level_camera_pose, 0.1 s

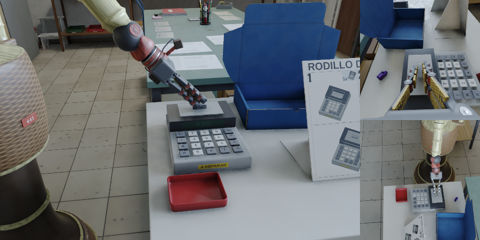R 47 373 821, 68 73 8, 11 0 -99, 13. Camera 489, -1 48 88, 100 2 0
R512593455568573508511500401013

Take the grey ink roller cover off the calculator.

R512588454568573508511500401000
